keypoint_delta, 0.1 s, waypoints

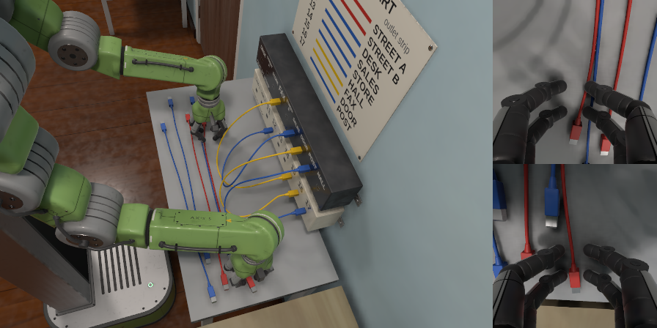R 91 910 262, 0 100 0, 93 0 37, 21, tips 19 -19 147, 18 18 146, -18 18 147, -18 -18 147. L -30 909 688, 0 100 0, -97 0 -25, 20, tips 18 19 146, 18 -18 146, -18 -17 146, -18 18 146. Base. Camera 925, 8 84 54, 100 -10 0

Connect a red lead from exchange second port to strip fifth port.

R501501500495500498503500501t500500500i500501500m500500500r500498501 L498500502491500498509500502t500506501i500497500m500497500r500504500 B500500500
